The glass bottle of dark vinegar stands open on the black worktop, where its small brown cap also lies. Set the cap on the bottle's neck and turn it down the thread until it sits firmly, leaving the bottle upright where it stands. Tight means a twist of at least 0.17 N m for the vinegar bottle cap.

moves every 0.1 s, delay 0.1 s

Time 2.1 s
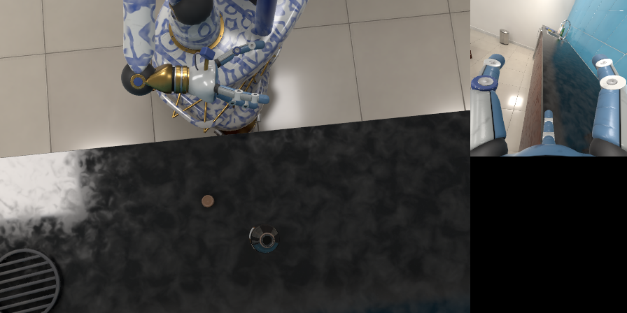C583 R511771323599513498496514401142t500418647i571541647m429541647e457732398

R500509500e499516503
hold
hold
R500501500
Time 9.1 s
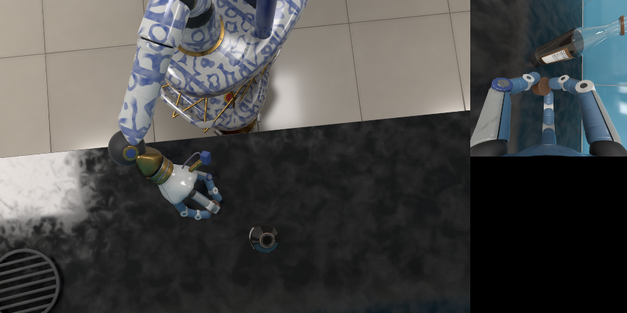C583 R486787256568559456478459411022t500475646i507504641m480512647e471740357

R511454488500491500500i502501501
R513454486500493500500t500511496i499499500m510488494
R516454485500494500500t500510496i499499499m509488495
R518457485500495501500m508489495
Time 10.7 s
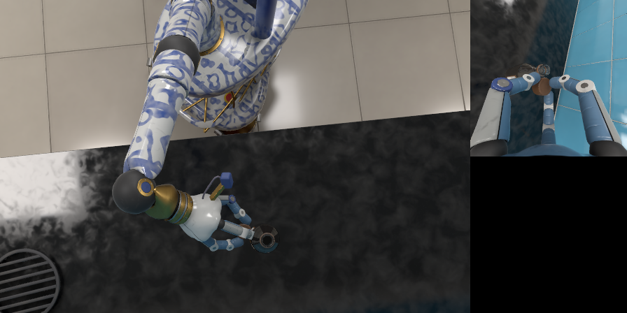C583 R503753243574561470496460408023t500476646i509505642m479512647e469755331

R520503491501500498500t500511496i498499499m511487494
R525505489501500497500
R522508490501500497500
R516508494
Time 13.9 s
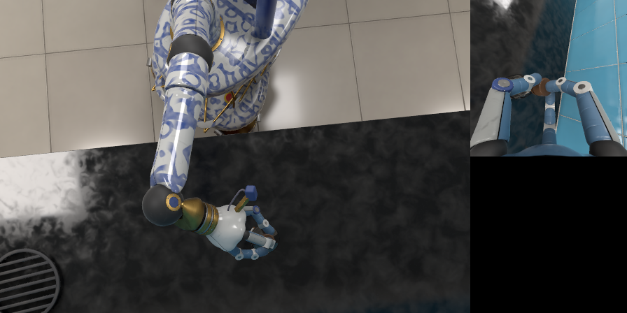C583 R514763238576558470494461408016t500478645i502502637m482514646e476755332

hold
hold
hold
R500505499i483490486m532470470
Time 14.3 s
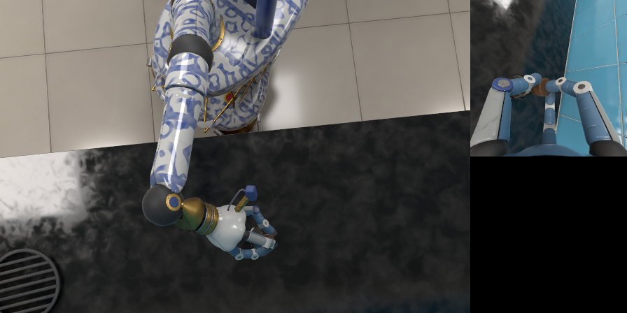C583 R514763238576558470494461408016t500478645i502502637m482514646e476755332

R500509500
R501512500
R501513499i482489485m536475470
R502512498502502501500
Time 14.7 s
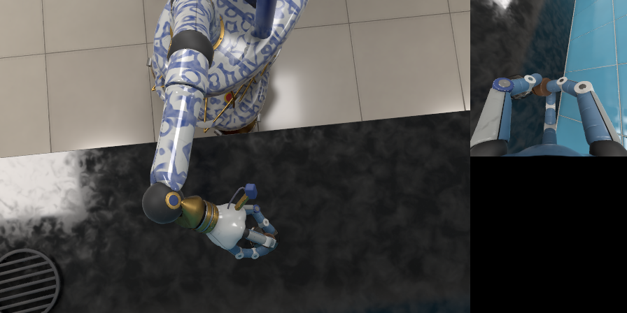C583 R514763239576557470493460408016t500480645i503504637m483516646e476753334

R502511497502507501500
R502511497502512501500
R503511497502516501500
R503511497502518502500
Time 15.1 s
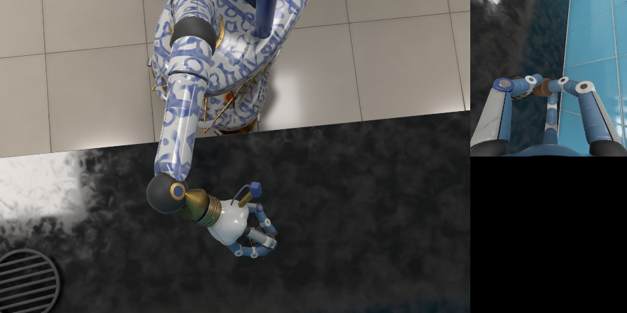C583 R515763239572557459479461410017t500481644i504505637m485518646e479748342

R503511497502519502500
R503512497502519502500
R503512497501519501500
R503512497501520501500
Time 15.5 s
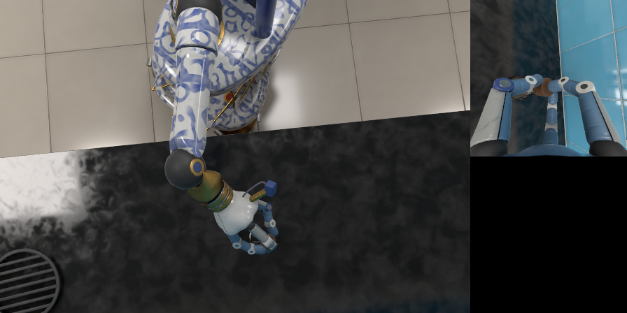C583 R514763239558557441456461419017t500481644i504505637m485518646e482742355

R503512497502520502500
R503513497502519502500
R503513497502519501500
R503513497502520501500
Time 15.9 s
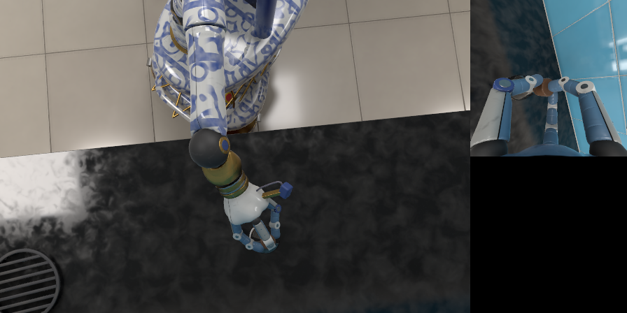C583 R514763239540556428435462434017t500481644i505505637m485518646e483739364

R503513496502520502500
R503513496502519502500
R503513496503519501500
R503513496502520501500
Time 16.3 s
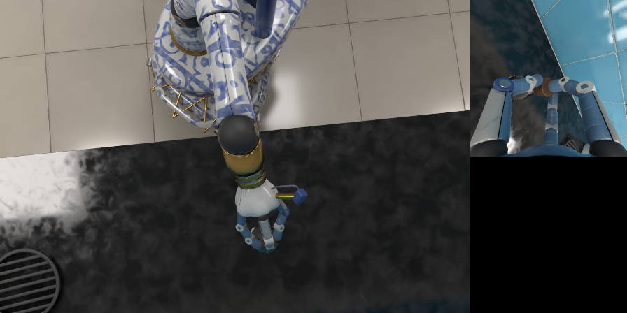C583 R514763238519557420420462454017t500481644i505505637m485518646e489739367

R503513496502520501500
R503513496502519501500
R502513495502519501500
R502513496502520501500t500526484i480486484
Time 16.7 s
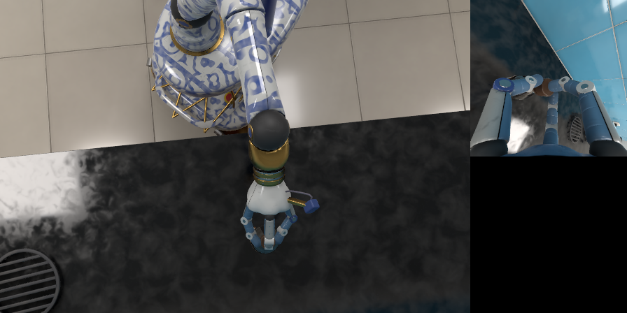C583 R514763238497557418410462478017t500481644i505505637m486518646e500742367

R502513495503520501500
R502513495503520501500
R501513495502520500500
R501513496502520500500
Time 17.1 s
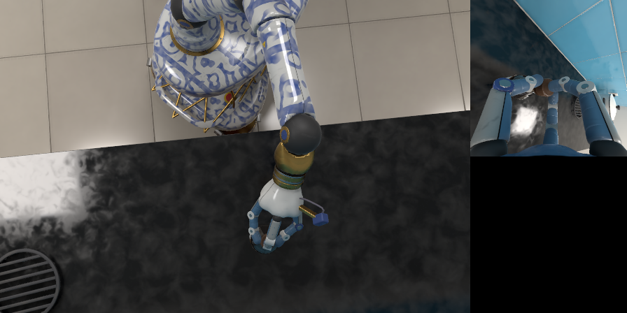C583 R514763238474557422407462503017t500481644i505505637m486518646e512750362

R501513495502520500500
R501513495502517500500
R500513495502513500500
R499512496502509500500
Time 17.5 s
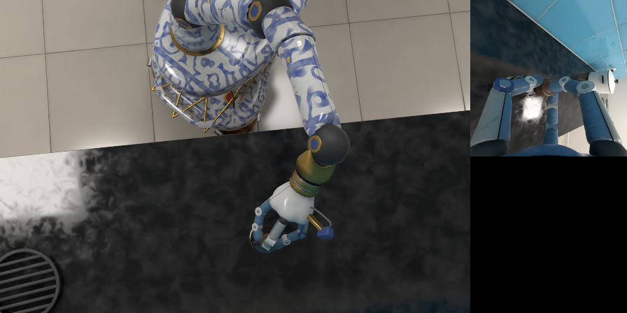C583 R514763238456557431411462526017t500481644i505506637m486518646e519758353

hold
hold
hold
R500506497502499500500
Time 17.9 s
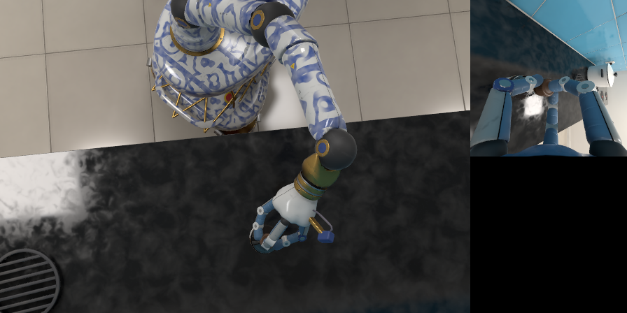C583 R514763238454557432412462528017t500481644i505506637m486518646e519760351

R500501498502498500500
R499501499
hold
hold
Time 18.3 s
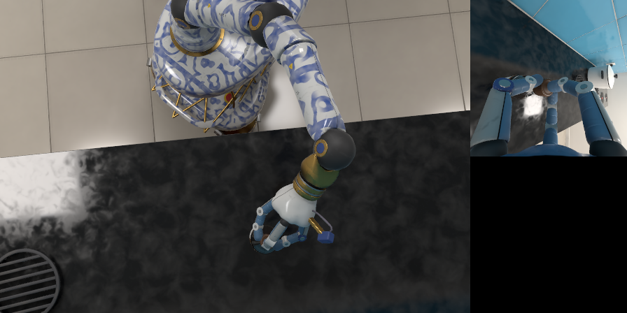C583 R514762238455558432411462526016t500481644i504505637m485517646e518759351

R500502499i481487485m534472469
hold
Rt500510495i497497499m521483486
Rt500483499i510506501m489506499
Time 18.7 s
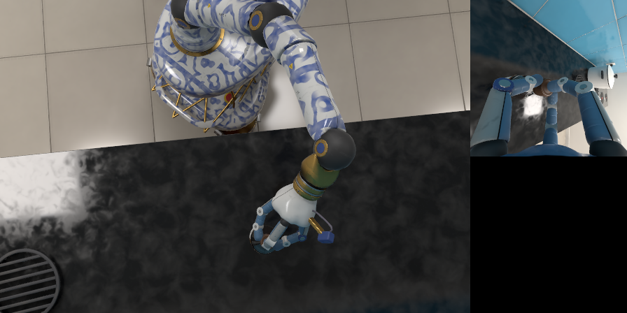C583 R514762238455558432411462526016t500480644i504504638m485517646e518759351

Rt500486498i509505500m491505498
Rt500486497i508507499m492506497
Rt500493500i511507502m489508499
Rt500499503i506503506m493501502
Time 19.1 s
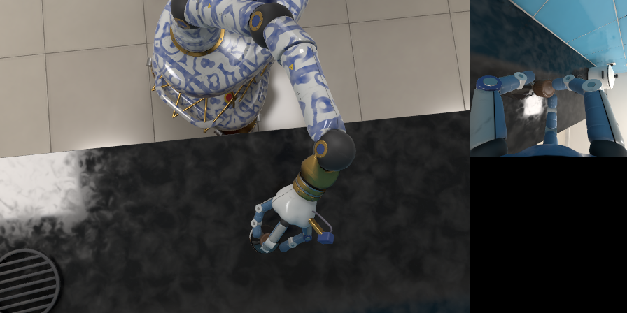C583 R514763237455558432411462526041t500465641i513510637m476523643e518759351

Rt500502504i500498504m495496503
Rt500503503i497496503m499493502
Rt500501502i498497503
Ri501499504
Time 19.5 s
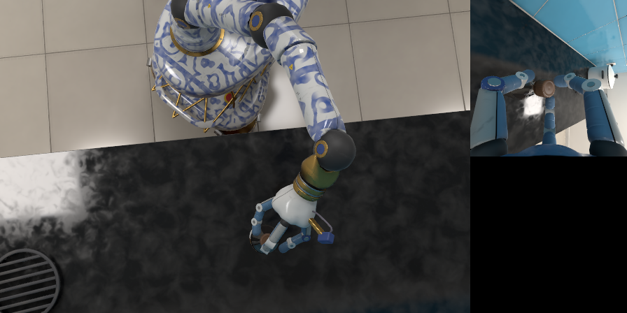C583 R514763237455558432411462526041t500466646i515509643m471519646e518759351

Ri502501504m500498501
hold
hold
R499499500500495500500
R499498501501490500500
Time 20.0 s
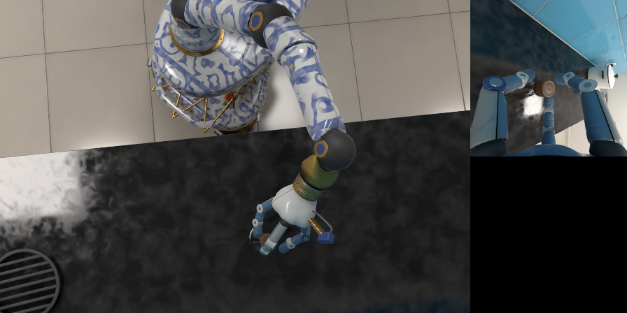C583 R514763237458558430410462522042t500466646i517510647m471517647e518758352

R499497502501485500500
R499498501500482500500
R498498501500481501500
R497497501500481501500
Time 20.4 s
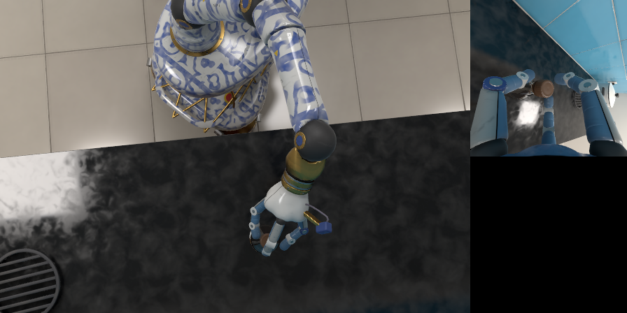C583 R514762237474558423408461501042t500466646i517510647m471517647e512750361

R498498501501481500500
R498498501501481500500
R498498500501482500500
R497498500500482500500
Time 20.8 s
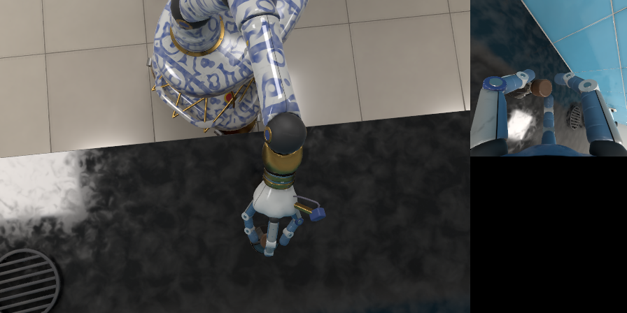C583 R514762237495559420412460476042t500466646i517510647m471517647e500743365

R497499501500481500500
R498500501501481500500
R499500500501481500500
R499500500501482499500
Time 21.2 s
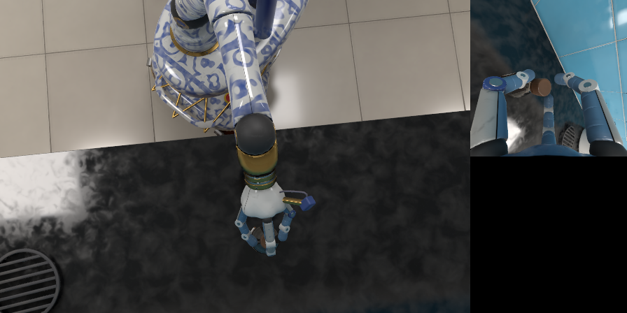C583 R514762238517560422422459452042t500466646i517510647m471517647e489739365

R498500500500482499500
R498500500500481499500
R498500500501481500500
R499501500501481500500
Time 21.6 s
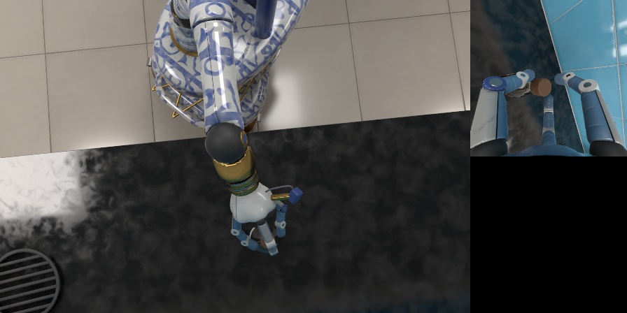C583 R514762238537560429437460433042t500466646i517510647m471517647e484739362

R499501499500481500500
R498501499500481499500
R499501499501481499500
R499501499501481500500
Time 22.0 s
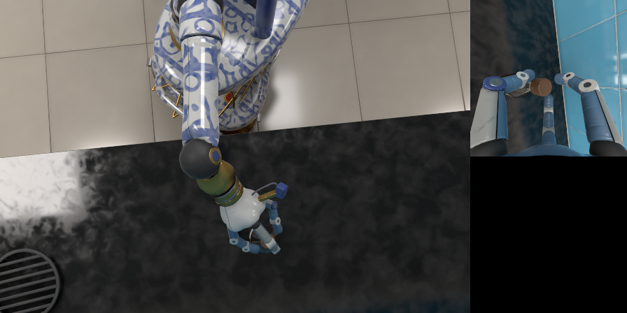C583 R514762238555560442458460419042t500466646i517510647m471517647e481742354

R499501499500481500500
R498502499500482500500
R499502499500482500500
R499502499500482500500
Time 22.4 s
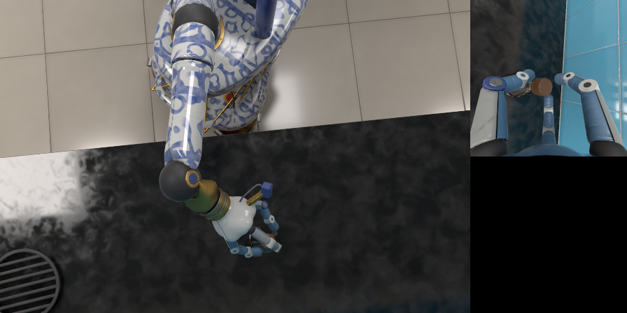C583 R515763238567561458481460410042t500466646i517510647m471517647e478748342

R499502500501485499500
R499501500501489499500
R500501500500494500500
R500501500
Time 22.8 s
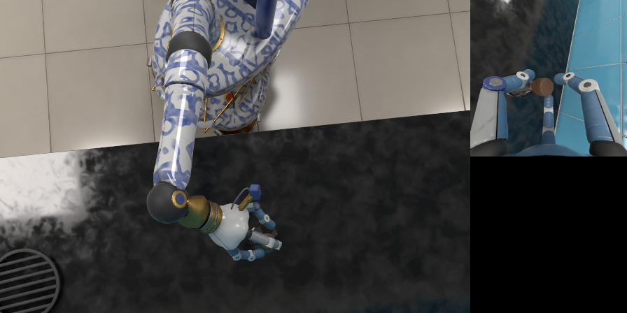C583 R515763238573561470496460408042t500466646i517510647m471517647e475755332

hold
hold
R500500499t500502500i497498500m503498500
R501499499500500499500t500505500i495497500m505497500
Rm505497500
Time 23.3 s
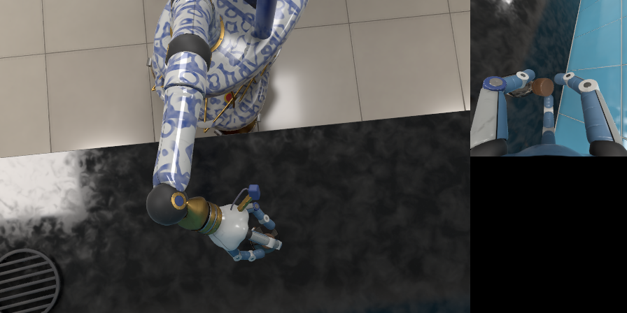C583 R515763238573561470496460408040t500467646i516509647m472516647e475755332

R500500499t500505500i495497499m505497499
Rt500504500i495497499m505497499
Rt500504500i496497500m505497500
Rt500505500i496497500m502499500
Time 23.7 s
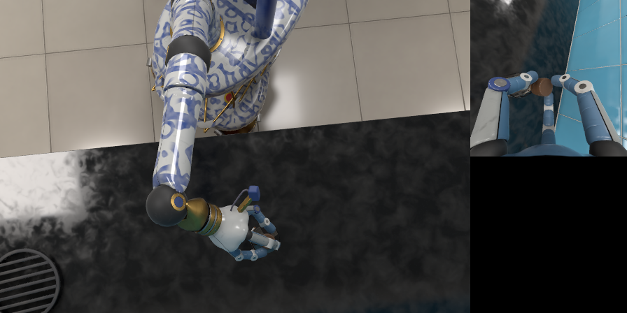C583 R515763238574561470496460408027t500473646i510506646m477513647e475755332

Rt500499500i498499500m499500500
Rt500512495i486492490m516491492
Rt500521489i475485479m529483482
Rt500524489i474485478m530482481
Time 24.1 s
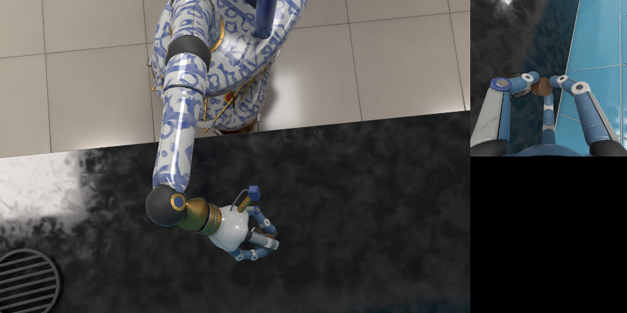C583 R515763238574561470496460408022t500475646i507504645m479513646e475755332

Rt500522489i477486480
Rt500523488i477486480m529482480
Rt500526486i474485477m532479477
Rt500528484i471483473m535477473
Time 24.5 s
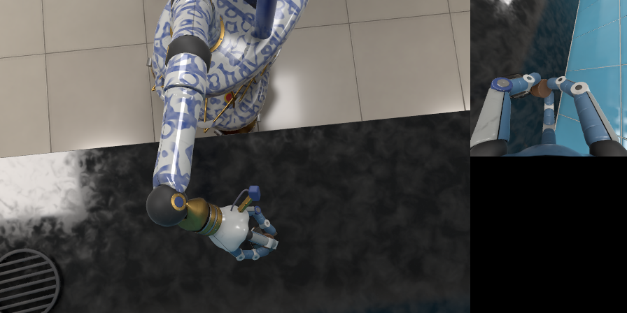C583 R515763238574560470496460408018t500477645i504503644m481513646e475755332

Rt500529483i470482471m536476471
Ri471483471
hold
hold
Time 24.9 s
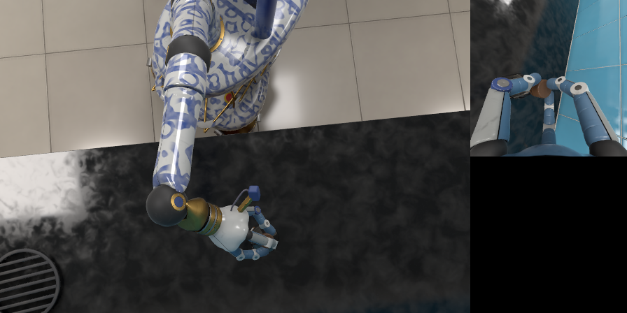C583 R515763238574560470496460408017t500477645i504503643m481512645e475755332

R500503501
R501508501
R501511501t500529483i471483472m535475470
R501512500501501501500
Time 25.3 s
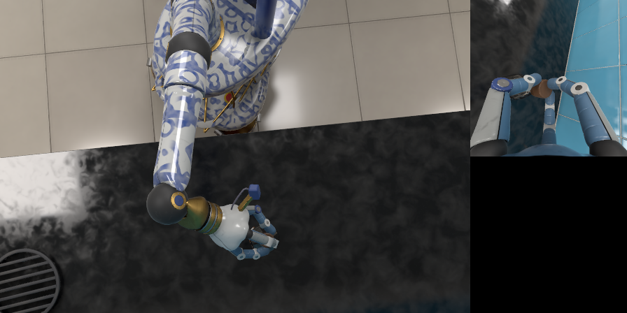C583 R515764239574559470495459409018t500479644i505504644m482515645e475754333

R501512498502503501500i469480469m535476471
R501511498502507501500
R502511498502512502500
R502511499501516502500
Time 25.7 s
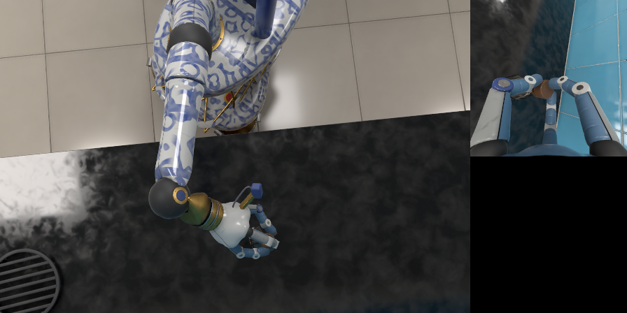C583 R515764239571559463486460409018t500480644i505505643m483516645e477749339

R502511498501518502500
R502510498502519502500
R503511498502520502500
R503512498502520502500
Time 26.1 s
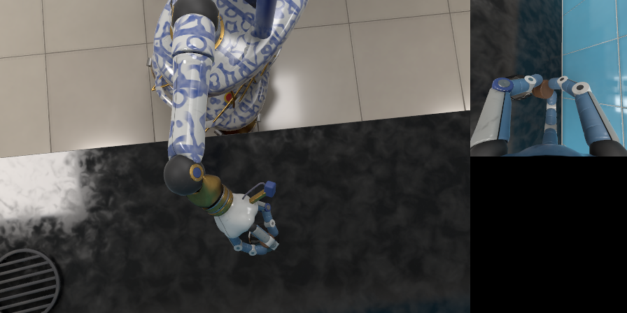C583 R515764238559559445462460416018t500480644i505505643m483516645e480743352

R503512498502519502500
R503512498502519502500
R503512498502519502500
R503512498502519501500
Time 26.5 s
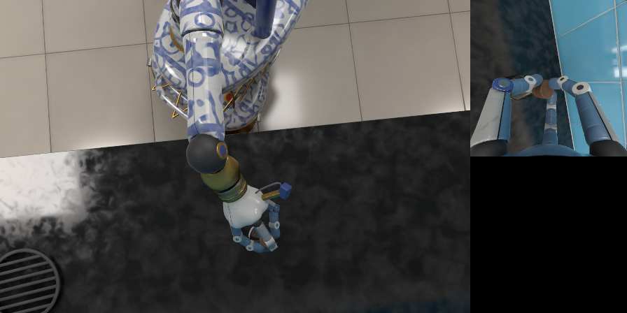C583 R515764238540559430439460432018t500480644i505505643m484516645e482739361

R503512498502520501500
R504513498502520502500
R504513497503519502500
R503513497503519501500
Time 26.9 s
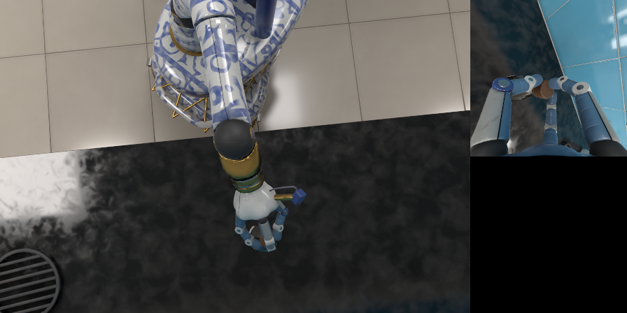C583 R514764238522559422424460449018t500480644i506505643m484516645e486739365

R504513497503520501500
R504513498502520502500
R504513497502520502500
R503513497503520501500
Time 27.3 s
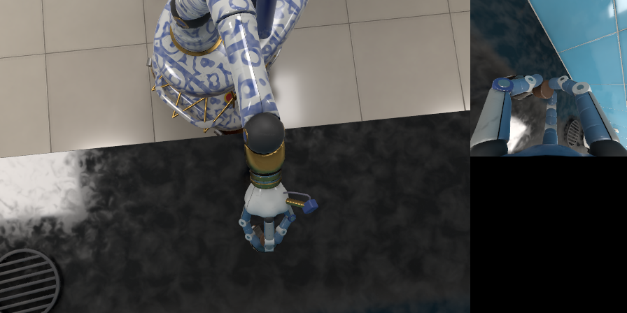C583 R514764238497559419412461474018t500480643i506505643m484517645e495741365

R503513497503520501500
R503513497502519501500
R504513497502519501500
R503513497503520500500
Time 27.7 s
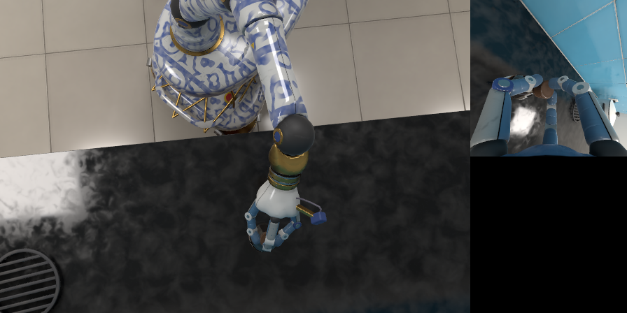C583 R514764238478559422408461496018t500480643i506505643m484517645e506747362

R503513497503520500500
R502513496503520500500
R503513496503517501500
R502513496502513500500
